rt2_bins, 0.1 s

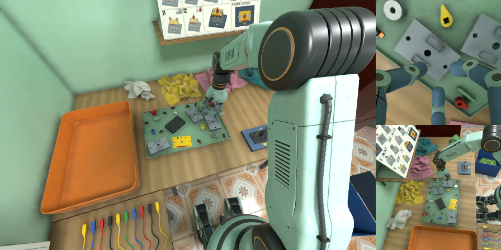R 482 -6 68, -9 5 -99, 96 26 -8, 33, tips 0 -24 147, 21 12 146, -21 12 147. Base. Camera 47 197 633, 55 -10 -83, -18 -98 0

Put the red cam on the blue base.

0 144 119 127 118 125 145 209 128 126 129 131 130 129 125 129 129 128 128 128
